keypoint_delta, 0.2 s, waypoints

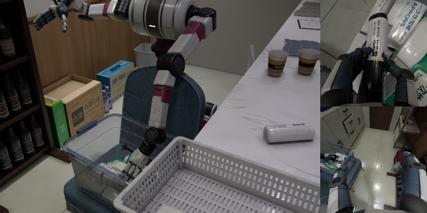R -541 453 1563, -26 52 -81, -97 -9 24, 126, tips 0 -75 145, 23 74 147, 0 74 147, -23 74 147. L -155 986 1077, -55 81 -18, 15 31 94, 26, tips 0 26 144, 23 -13 146, 0 -17 146, -23 -22 147. Camera 1554, 0 50 86, 100 1 0

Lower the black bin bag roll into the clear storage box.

R500500500 L499509500499496486503505514t500486496i500506498m500509497r500510497
